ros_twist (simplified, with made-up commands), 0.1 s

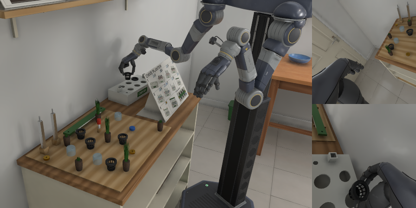R 290 -699 152, 1 0 -100, 92 -38 0, 43, tips 16 16 124, 24 75 125, 6 74 125, -10 43 56, -22 42 51. L 428 145 385, 0 0 -100, -100 0 0, 96, tips 15 12 123, 21 -106 124, 4 -106 125, -13 -107 122, -28 -104 102. Base. Camera 1225 860 835, -54 -71 -45, -81 58 5

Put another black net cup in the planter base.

right_twist: {linear: {x: -0.021, y: -0.017, z: -0.024}, angular: {x: 0.00, y: 0.00, z: 0.00}}
right_gripper: {position: 0.029}
right_thumb: {thumb_x: 0.000, thumb_y: 0.000, thumb_z: 0.000}
right_index: {index_x: 0.000, index_y: 0.000, index_z: 0.000}
right_middle: {middle_x: 0.000, middle_y: 0.000, middle_z: 0.000}
right_ring: {ring_x: 0.000, ring_y: 0.000, ring_z: 0.000}
right_little: {little_x: 0.000, little_y: 0.000, little_z: 0.000}
left_twist: {linear: {x: 0.000, y: 0.000, z: 0.000}, angular: {x: 0.00, y: 0.00, z: 0.00}}
left_gripper: {position: 0.096}
left_thumb: {thumb_x: 0.000, thumb_y: 0.000, thumb_z: 0.000}
left_index: {index_x: 0.000, index_y: 0.000, index_z: 0.000}
left_middle: {middle_x: 0.000, middle_y: 0.000, middle_z: 0.000}
left_ring: {ring_x: 0.000, ring_y: 0.000, ring_z: 0.000}
left_little: {little_x: 0.000, little_y: 0.000, little_z: 0.000}
cmd_vel: {linear: {x: 0.000, y: 0.000}, angular: {z: 0.00}}
